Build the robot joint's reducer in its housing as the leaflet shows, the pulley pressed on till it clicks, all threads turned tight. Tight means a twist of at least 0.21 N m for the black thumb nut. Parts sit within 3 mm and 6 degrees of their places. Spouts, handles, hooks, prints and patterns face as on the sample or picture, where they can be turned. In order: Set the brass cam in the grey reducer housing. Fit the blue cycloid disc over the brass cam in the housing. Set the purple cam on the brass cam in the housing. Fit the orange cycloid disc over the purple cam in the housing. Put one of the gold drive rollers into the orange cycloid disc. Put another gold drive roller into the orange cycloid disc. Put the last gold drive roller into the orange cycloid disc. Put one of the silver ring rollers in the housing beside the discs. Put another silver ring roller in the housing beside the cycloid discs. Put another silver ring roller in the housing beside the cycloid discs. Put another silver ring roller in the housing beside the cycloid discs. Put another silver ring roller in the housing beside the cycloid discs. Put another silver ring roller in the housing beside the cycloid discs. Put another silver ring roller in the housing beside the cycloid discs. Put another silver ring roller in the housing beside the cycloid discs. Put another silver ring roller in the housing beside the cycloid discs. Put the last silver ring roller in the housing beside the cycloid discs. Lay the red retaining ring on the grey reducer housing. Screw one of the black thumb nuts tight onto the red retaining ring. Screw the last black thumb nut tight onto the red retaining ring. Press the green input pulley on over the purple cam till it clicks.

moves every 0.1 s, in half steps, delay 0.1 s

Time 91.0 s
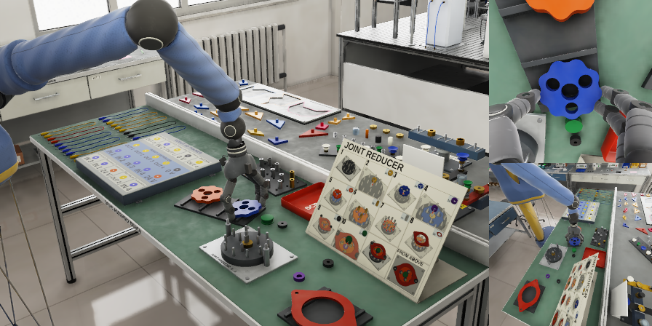C524 R488719650510599494575497566099t500435677i515562678m485552678e441559584

R497476499500496500500
R497468499501484502500
R497466497501470502500
R498464496502464499500
R498466496503464501500
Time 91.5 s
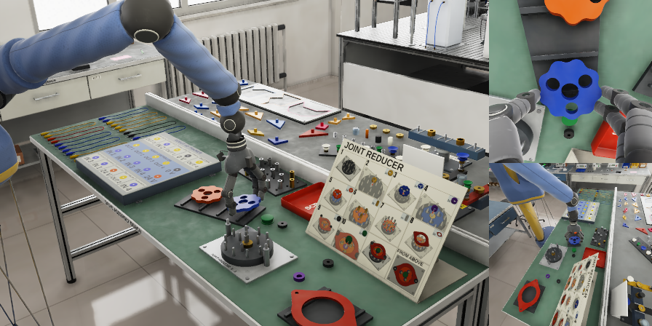C524 R488713650510599495563497577099t500435677i515562678m485552678e439554583

R498466496501464502500
R498466495499464503500
R499466492501464502500
R499466492501464502500
R498468490501464502500
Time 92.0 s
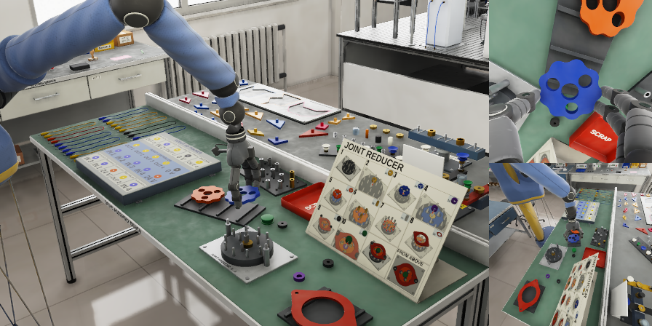C524 R488705649509600499533498594099t500435677i515562678m485552678e434545582

R497468488501464502500
R497470484500464500500
R497470484500464500500
R497474479499464503500
R498476477499466503500e491476509
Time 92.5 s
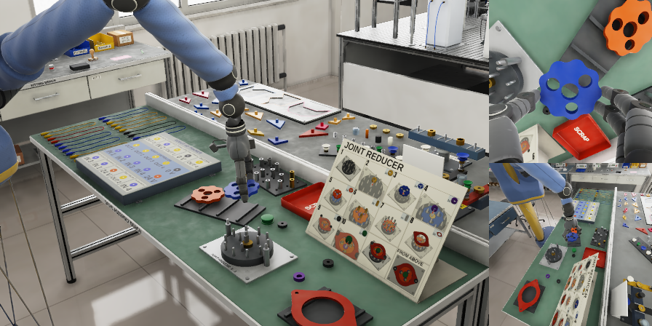C524 R488697645507600503496498600099t500435677i515562678m485552678e428535581

R498480475498464501500
R497482473498464501500
R496488471501464502500
R498490470501464502500
R498492470498464501500
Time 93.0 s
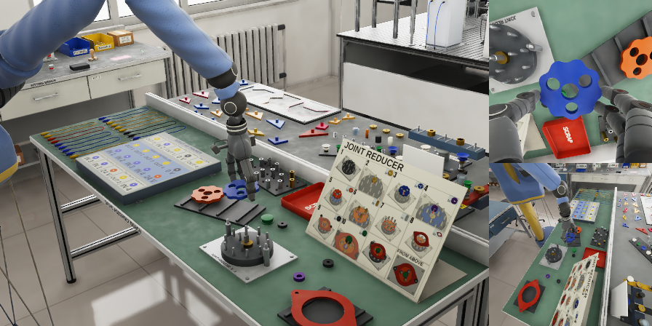C524 R488694638505600504462498592099t500435677i515562678m485552678e424528582

R497496469498466501500
R498496470498464501500
R498494470498464501500
R496494471498466501500
R495496469498464501500
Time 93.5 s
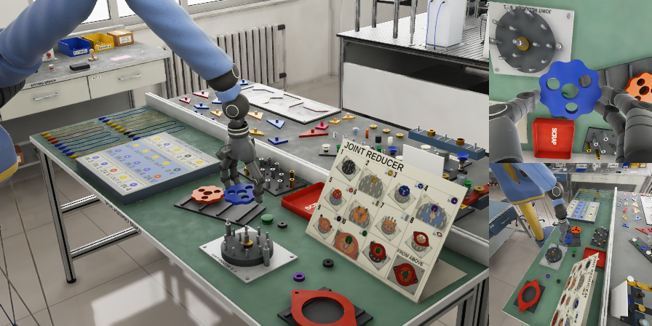C524 R488694629503600504433499574099t500435677i515562678m485552678e422524584

R497496469498464501500
R497496469498464501500
R498494470500464500500
R497496469497464499500
R498496470497464499500
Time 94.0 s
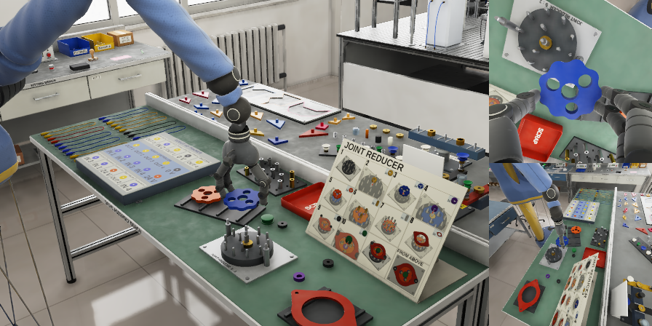C524 R488694621501600503411499546099t500435677i515562678m485552678e421521587

R496496471498464501500
R495494469498466501500
R498494470497464499500
R498494470499464498500
R498496470500464500500
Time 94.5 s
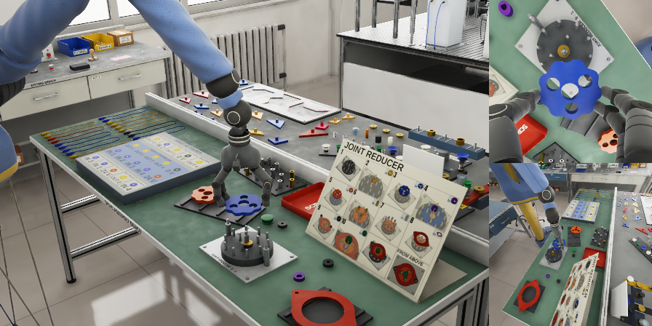C524 R487694613500600502401500514099t500435677i515562678m485552678e420518590

R497496469498464501500e510502522
R496496471497464499500e510502524
R496498471497464499500e510502517
R496498471499464498500e511506515
R495500469499464498500
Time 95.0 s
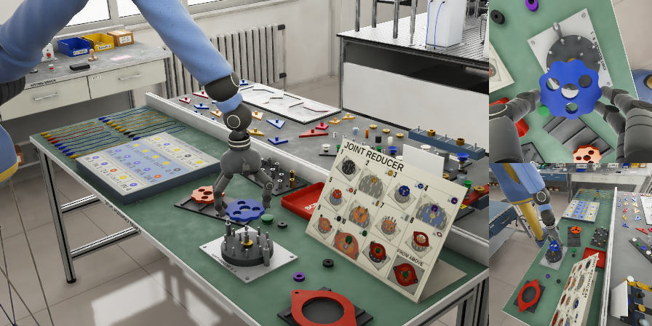C524 R487695605500600501402500478099t500435677i515562678m485552678e421515596

R495502469497466499500
R497506469497470499500
R498514466499474498500
R496528471500484500500
R496534482
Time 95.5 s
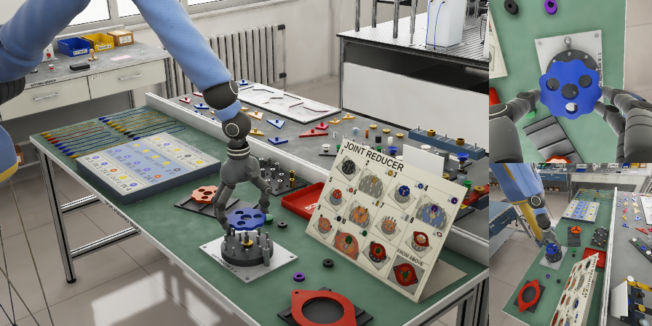C524 R487699597500600500411500454099t500435677i515562678m485552678e423518598

R498524490
hold
hold
hold
hold
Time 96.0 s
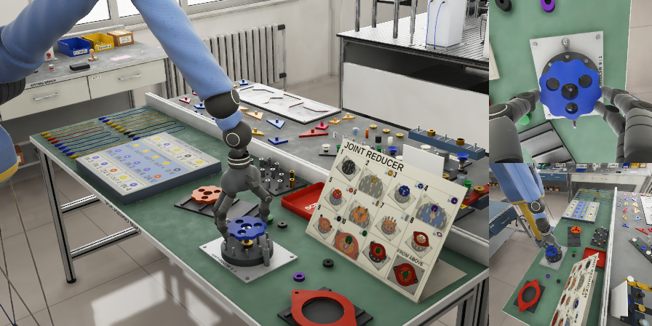C524 R487702596500600500411500454099t500435677i515562678m485552678e425520597

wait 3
R497496499
hold
hold
R497502499497500499500
R497508499
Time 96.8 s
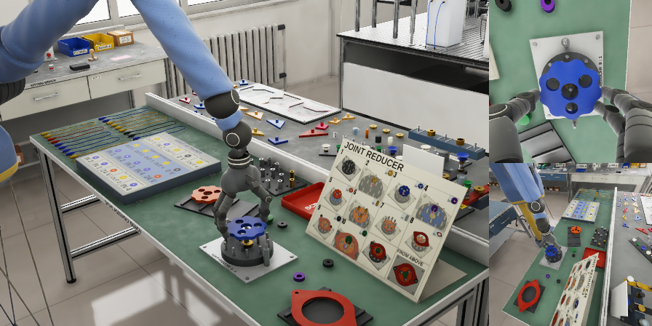C524 R487703596500600500411500454099t500435677i515562678m485552678e425520597

R497518499497500499500
R497528499
R497534499
R497532499
R497518499
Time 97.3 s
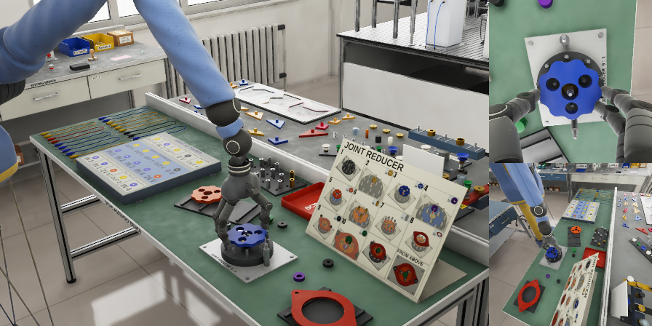C524 R487711596500600498411499454099t500435677i515562678m485552678e429527597

hold
hold
hold
hold
hold
